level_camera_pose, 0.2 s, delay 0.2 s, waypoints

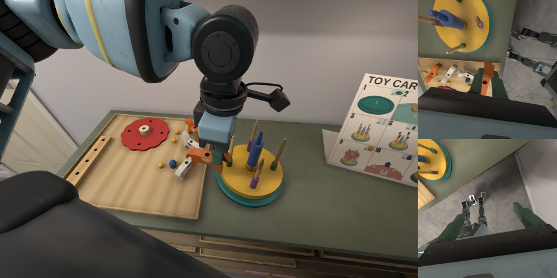R 304 126 6, 0 100 0, 92 0 -39, 110. L 21 274 223, -1 100 0, -27 -1 -96, 20. Base. Head 23 46. Camera 490, 0 72 70, 100 0 0
R576531251500600500592500461110 L505569306499600500473499404020 B500500500 E500500

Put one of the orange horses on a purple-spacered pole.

L530559308500600500486500401009
